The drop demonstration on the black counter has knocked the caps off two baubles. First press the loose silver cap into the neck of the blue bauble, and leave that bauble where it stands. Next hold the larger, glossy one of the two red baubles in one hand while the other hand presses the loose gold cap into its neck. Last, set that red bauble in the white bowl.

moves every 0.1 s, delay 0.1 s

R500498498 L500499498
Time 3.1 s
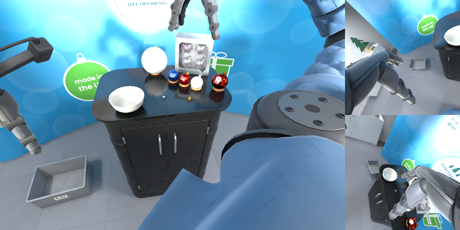C543 R515536363500600500420500560096t517487622i529606624m506607625r482607621e595535338 L432561303500600500580500441096t517513622i529394624m506393625r482393621e408502222 E446544

Rm500498500
Rm500481499r501490501
Rm500456486r504458495
R501499498i500499500m500444464r505437468
Rm500458457r504448448
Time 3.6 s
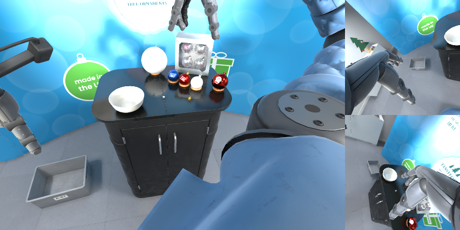C543 R515536363500600500420500559086t517487622i529606624m506574618r485579620e595535338 L431562303500600500580500441096t517513622i529394624m506393625r482393621e408502222 E446544

Rm500481468r501476453
hold
Rm500498493r500500492
Ri500499501m500500496
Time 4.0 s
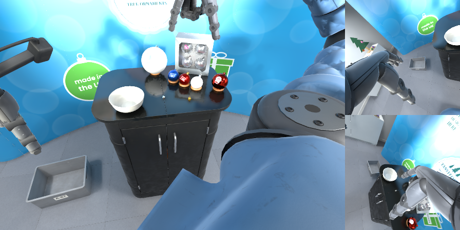C543 R515536363500600500420500560071t517487622i529605624m506544579r487540568e595535338 L431562303500600500581500441096t517513622i529394624m506393625r482393621e408502222 E446544

R498505502501503500500t500506502i499489502m500500497
R495516509503507499500t500511502i498484502
R491527516505511498500t500512501i499486500
R489536521506515497500t500512500i499490499
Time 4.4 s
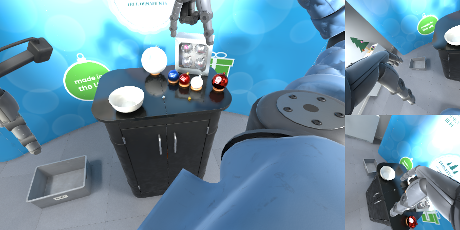C543 R514542366501600503424499565057t517495624i528592626m506544575r487540567e596535337 L431561303500600500581500441096t517513622i529394624m506393625r482393621e408502222 E446544

R488540524507517497500t500510500i499491500
R487541525507517497500t500512500i499488500
R486541525507516497500t500513500i499488500
R487541525507517498500t500511500i499488500
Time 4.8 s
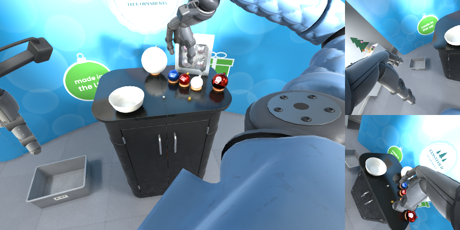C543 R508560378508599511443496582036t517509624i526579625m506544575r487540567e594534339 L431561303500600500581500441096t517513622i529394624m506393625r482393621e408502223 E446544

R487541525507517498500t500509500i499489500
R487541525508517497500t500507500i500495500
R486542525508517497500t500508500i500495500
R486542525507517497500t500499500
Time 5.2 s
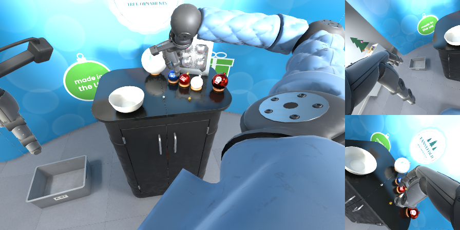C543 R503579390516597518465489593020t517520624i525568625m506544575r487540567e584539348 L431561303500600500580500441096t517513622i529394624m506393625r482393621e408502222 E446544

R487542525507517497500t500502499i499493498m500500499r500500499
R487542525507517497500t500502500i500499500m500500499r500500499
R486542526507515497500t500505500i500501500m500499500r500501500e462527512
R486541526506514497500t500505500m500500501r500500501
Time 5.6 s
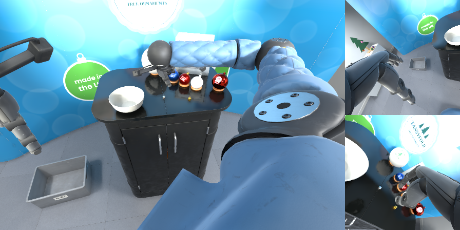C544 R492600400525594522487481597014t517523624i525564624m506544574r487540566e564553354 L427563300500600500581500441096t517513622i529394624m506393625r482393621e405503220 E446544

R488535523505512498500t500503500i500499500m500500501
R492527516504508499500t500505499i499494499m500500498r500500498
R496515509503505500500t500501500i500501500m500500499r500500499
R499505503
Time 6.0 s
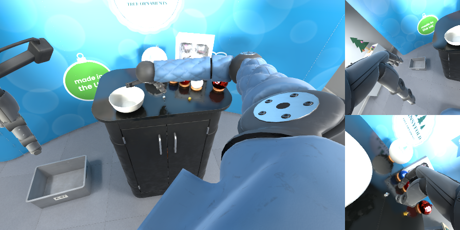C544 R488614410531592523502475597008t517528623i525562624m506544574r487540566e550563357 L428563300500600500581500442096t517513622i529394624m506393625r482393621e405503219 E446544

Rm500500501r500500501 L501498498
R500498498
hold
R500505499
R500516501
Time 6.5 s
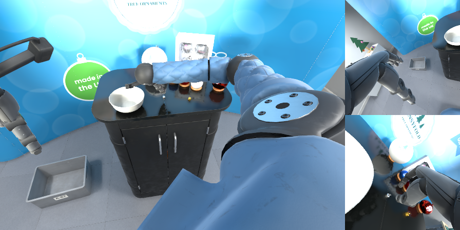C544 R488615410531592523503474597011t517527624i525566625m506544575r487540566e548564357 L428563300500600500581500442096t517513622i529394624m506393625r482393621e405503220 E446544

R500520501
R499517499
R500511498
R501505498
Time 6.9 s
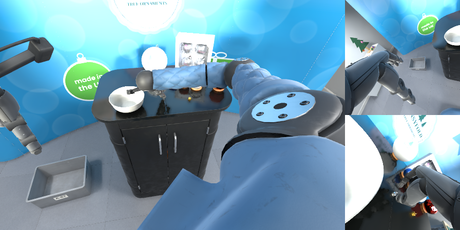C544 R487623411531592523503475597011t517527624i525566625m506544575r487541566e547567356 L428563300500600500581500442096t517513622i529394624m506393625r482393621e405503220 E446544

R501501498
hold
R500499499
hold
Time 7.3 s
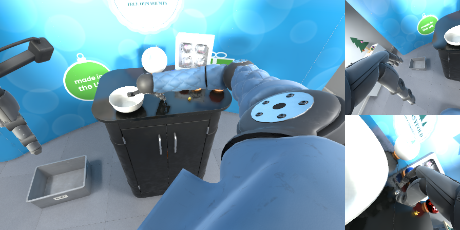C544 R487625411531592524503474597011t517527624i525566625m506544575r487541566e546568356 L428563300500600500581500441096t517513622i529394624m506393625r482393621e405503220 E446544

hold
hold
R500497498
R500496497
R501496497
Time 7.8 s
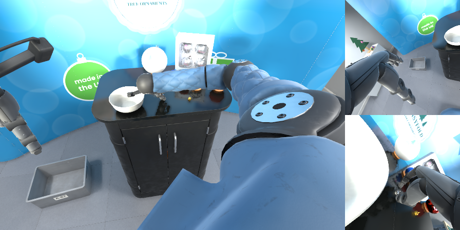C544 R487625411531592524503474597011t517527624i525566625m506544575r487541566e546568356 L428563300500600500581500442096t517513622i529394624m506393625r482393621e405503220 E446544

hold
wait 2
Rt500505500i500496500
hold
Rt500505500i500495500
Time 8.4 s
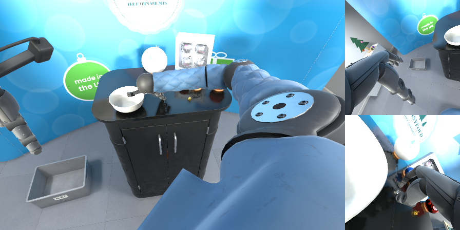C544 R487625411531592523503474597010t517528624i525565625m506544575r487541566e547568356 L428563300500600500581500442096t517513622i529394624m506393625r482393621e405503220 E446544

Rt500504500i500495500
Rt500504500i500495500
Rt500504500i500495500
Rt500504500i500495500
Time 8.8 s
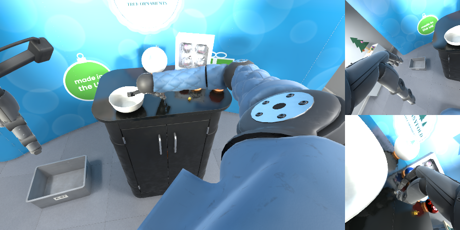C544 R488625411531592523503474597001t517534624i525559625m506544575r487541566e547568356 L428563300500600500581500442096t517513622i529394624m506393625r482393621e405503220 E446544

Rt500504500i500495500
Rt500504500i500495500
Rt500505500i500495500
Rt500501499i500497499
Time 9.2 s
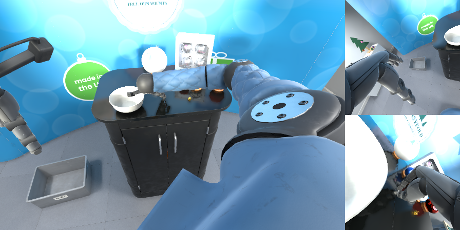C544 R488625411531592523503474597000t517538624i524554625m506544575r487541566e547568356 L428563300500600500581500442096t517513622i529394624m506393625r482393621e405503220 E446544

Rt500505498i499494497m500500499r500500499
Rt501508497i499491496m500500497r500500497
Rt502512496i499493496
Rt503514496m500500497r500500497
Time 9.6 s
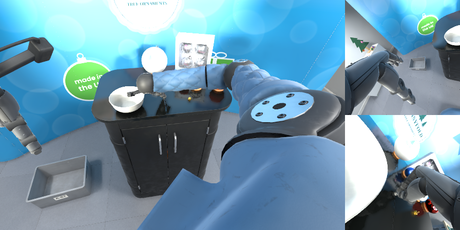C544 R487625411531592524503474597000t515539623i524548624m506544574r487541565e547568356 L428563300500600500581500442096t517513622i529394624m506393625r482393621e405503220 E446544

Rt502506498i500501500m500500499r500500499
Rt502498501i500506502m500500502r500500502
Rt503492501i501511502m500500503r500500503
Rt503487501i501516502m500500503r500500503
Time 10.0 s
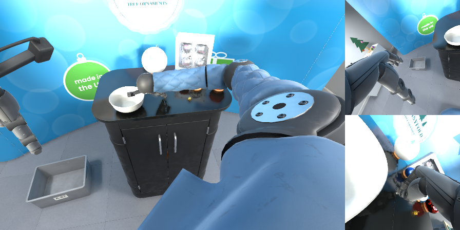C544 R488625411531592523503474597000t513541623i523545623m506544572r487541563e547568356 L428563300500600500581500442096t517513622i529394624m506393625r482393621e405503220 E446544

Ri501516502
Rt501494500i501509500
Rt501500500i500503500
hold
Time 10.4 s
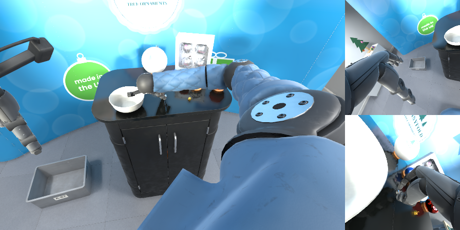C544 R488625411531592523503474597007t516529624i525562625m506544575r487540566e547568356 L428563300500600500581500441096t517513622i529394624m506393625r482393621e405503220 E446544

R500499499
R501500500t500501500
R502501500t500505500i500495500
R502500500t500505500
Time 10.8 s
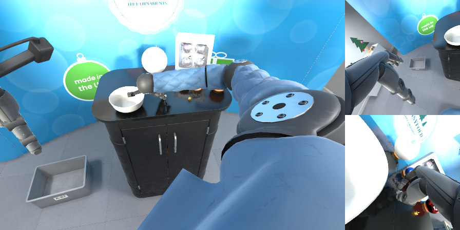C544 R488625411531592523503474597005t517531624i525562625m506544575r487541566e547568356 L428563300500600500581500442096t517513622i529394624m506393625r482393621e405503220 E446544

Rt500505500i500494500
Rt500505500i500494500
Rt500504500i500494500
Rt500505500i500495500
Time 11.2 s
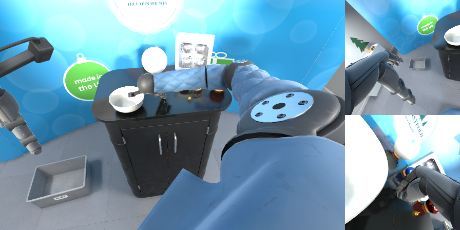C544 R488626411531592523503474597000t517537624i524555625m506544575r487541566e547568356 L428563300500600500581500442096t517513622i529394624m506393625r482393621e405503220 E446544

Rt500502500
Rt500504498i499494497m500500499
Rt500506498i499494498m500500497r500500498
Rt501508498i500494498r500500497
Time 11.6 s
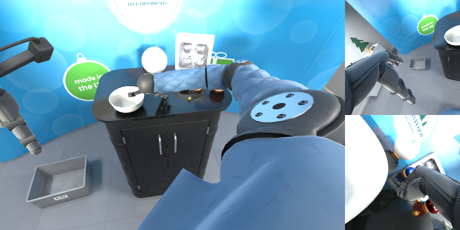C544 R488626411531592524503474597000t516539624i524549624m506544574r487541566e547568356 L428563300500600500581500442096t517513622i529394624m506393625r482393621e405503220 E446544

Rm500500497
Rt502510497i499493497m500500497r500500497
R500496498t501503500i500499500
R500489498t502505499i500497499m500501500r500500499
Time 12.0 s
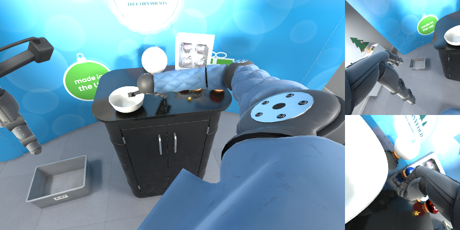C544 R488626411531592523503474597000t515542623i524548624m506544570r487541563e547568356 L428563300500600500581500442096t517513622i529394624m506393625r482393621e405503220 E446544

R501484499m500500501r500500501
R504482501t502499499i500502500m500500502r500500502
R505485503t502490500i501513501m500500504r500500504
R503491501t502486500i502518501m500500504r500500504
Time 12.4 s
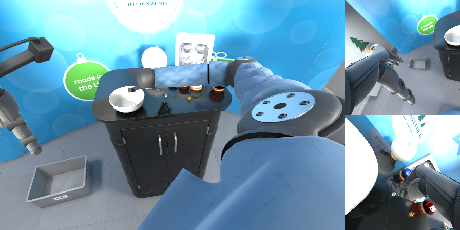C544 R489620412531592524503474597000t515540623i524550625m506544571r487541563e548566356 L428563300500600500581500442096t517513622i529394624m506393625r482393621e405503220 E446544

Ri501515500
Ri501507499
R501498499
hold
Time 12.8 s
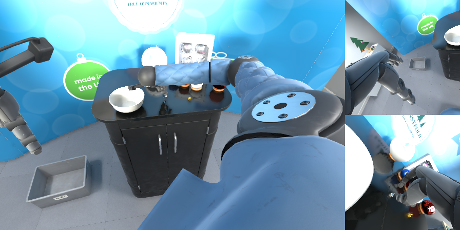C544 R489619412531592524503474597011t517528624i525566625m506544575r487541567e549565356 L428563300500600500581500441096t517513622i529394624m506393625r482393621e405503220 E446544

R501501499
R502507500
R503512501e497502500
R502511500
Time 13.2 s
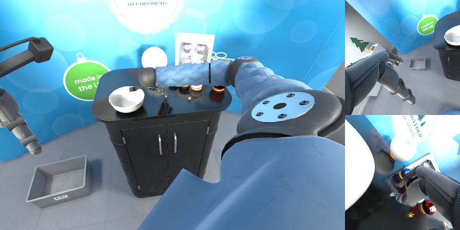C544 R490621413532592523503474597011t517527624i525566625m506544575r487541567e549565356 L428563300500600500581500442096t517513622i529394624m506393625r482393621e405503220 E446544

R501507499
R500505498
hold
R500499498
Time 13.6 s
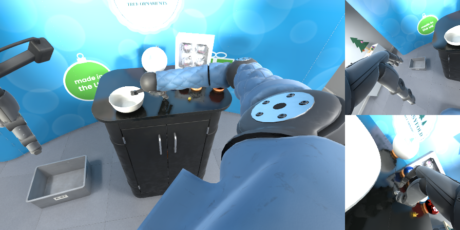C544 R490625413531592523503474597011t517527624i525566625m506544575r487541567e548566356 L428563300500600500581500442096t517513622i529394624m506393625r482393621e405503220 E446544

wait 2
Rt500502500i500499500
Rt500505500i500495500
Rt500505500
Rt500505500i500495500
Rt500504500i500495500
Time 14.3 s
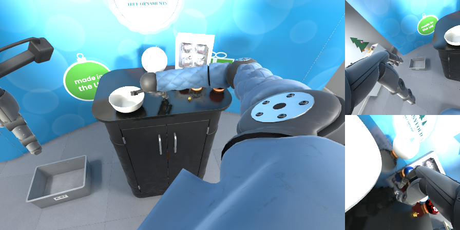C544 R490625413531592523503474597005t517531624i525562625m506544575r487541567e548566356 L428563300500600500581500442096t517513622i529394624m506393625r482393621e405503220 E446544

Rt500504500i500495500
Rt500504500i500495500
Rt500504500i500495500
Rt500505500i500494500
